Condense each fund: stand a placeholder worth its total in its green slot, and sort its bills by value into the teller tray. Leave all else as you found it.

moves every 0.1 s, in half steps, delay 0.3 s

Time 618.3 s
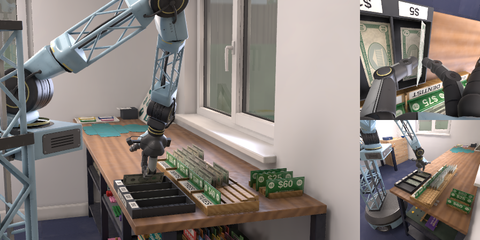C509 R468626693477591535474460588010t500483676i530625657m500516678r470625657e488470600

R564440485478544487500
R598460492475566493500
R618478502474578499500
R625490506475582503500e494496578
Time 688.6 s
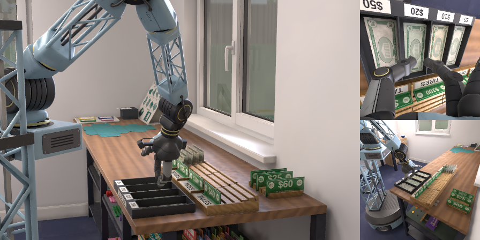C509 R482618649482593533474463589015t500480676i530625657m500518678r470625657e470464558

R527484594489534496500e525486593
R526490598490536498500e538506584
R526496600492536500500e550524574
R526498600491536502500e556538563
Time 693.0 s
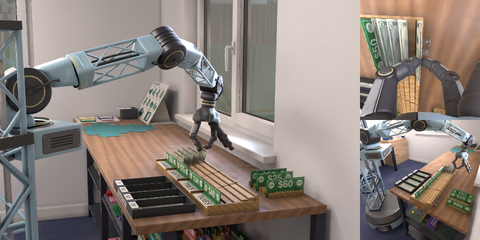C509 R525618769487599496595514528000t500488675i530624657m500511678r470625657e488511673

R500448502505500487500e486448487
R500474502e491472494
R500490500500500498500e496492499
Re500500502
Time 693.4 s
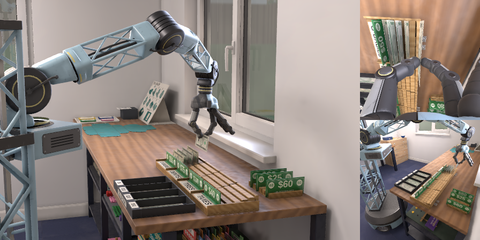C509 R525603770497600499596503529000t500488675i530625657m500511678r470625657e486498669

hold
R500500500
hold
hold
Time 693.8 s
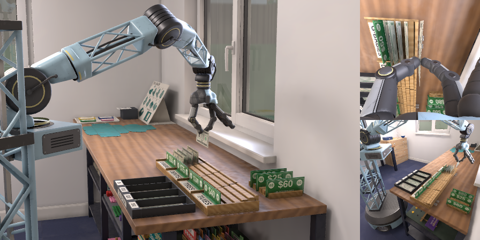C509 R525600770500600500596500529000t500488675i530625657m500511678r470625657e484494668

R487500483500490498500
R471500461503476497500
R454496437505464495500e511442429
R443496422507456495500e511434410
R435498411509448496500e507432401
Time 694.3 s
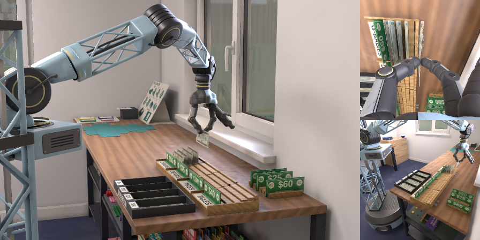C509 R523600768501600500594499533000t500488675i530625657m500511678r470625657e485490664

R430498404509444496500e504436395
R427496399509440498500e503446390
R426496396508440500500e503456388
R426498394510440502500e506466387
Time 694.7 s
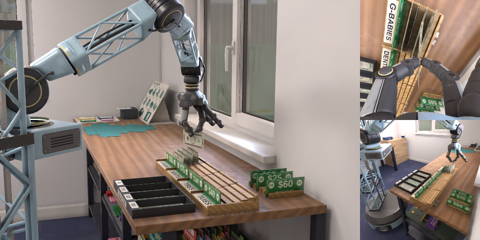C509 R513600753504600506581494559000t500488675i530625657m500511678r470625657e486479649

R426500394510438502500e506478383
R428500397510440502500e508492383
R429500399509442504500e511504382
R433500402509442506500e513516382
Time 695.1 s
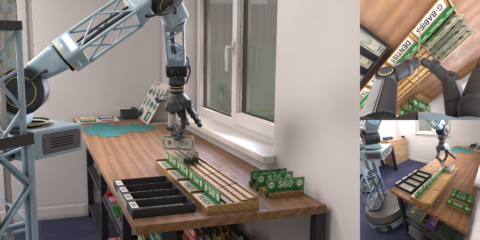C509 R495600729501599515542486590000t500488675i530625657m500511678r470625657e485467620

R433504402507440506500e515530382
R435516411507444506500e520544398
R445542431507454506500
R460568459505468507500
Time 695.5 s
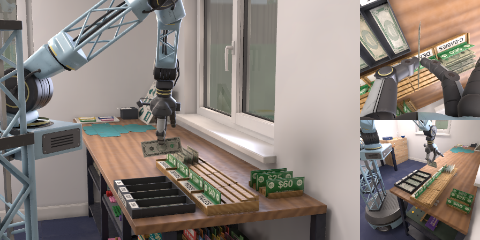C509 R479600708491598520501480598000t500488675i530625657m500511677r470625657e486468595

R477582491503484505500e538560512
R489580512503496503500e536554532
R494568519505500503500
R497554514509500504500
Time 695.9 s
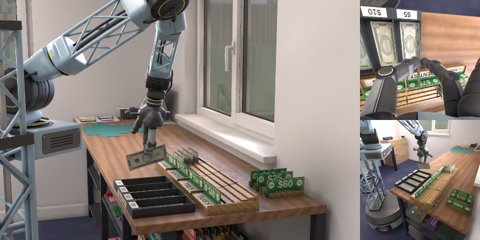C509 R468608696482596521474475593000t500488675i530625657m500511677r470625657e490476587

R500540502513500505500
R505530487516502503500
R510520473516502503500
R511514470512500502500e501532435
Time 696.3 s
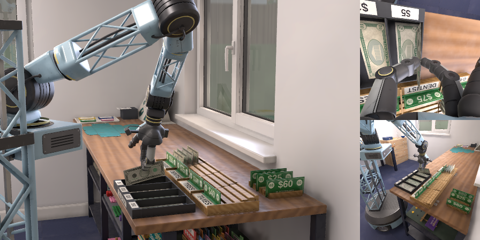C509 R466623699479595525472470591000t500488675i530625657m500511677r470625657e497487591

hold
R501502496502500500500
hold
hold
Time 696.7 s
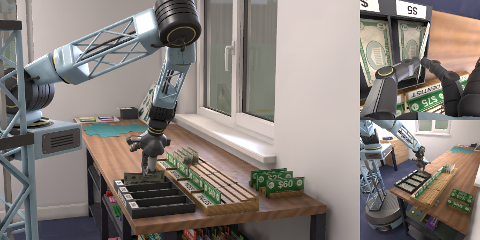C509 R468628694477591534473460588000t500488675i530625657m500511677r470625657e498494581

hold
hold
hold
hold
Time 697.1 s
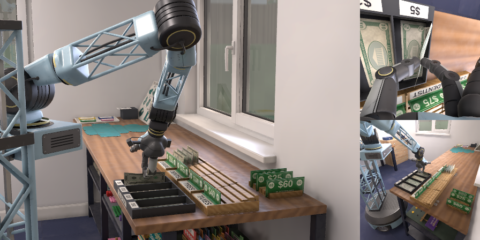C509 R468628694477591535473459587000t500488675i530625657m500511677r470625657e498495579

Rt500495501m500504501
R500494498t500491501m500508501
R504474489t500491501m500508501
R508450479499502496500t500495500m500504500e474464468
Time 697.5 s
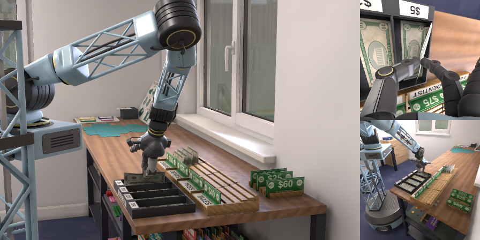C509 R468628694477591535473459587000t500488675i530625657m500511677r470625657e498495579

R510430480494506491500t500499500e468452469
R511420488487512485500e465440482
R518424502485520483500e461420518
R531442535483534486500e468410575
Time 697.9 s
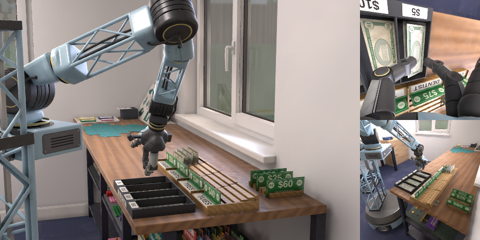C509 R469619691480592534474462589014t500480676i530625657m500517678r470625657e494488574

R543458568480546490500e477422620
R548476590480550496500e491452631
R546488592484550499500e500482625
R548498594485550501500e507502620
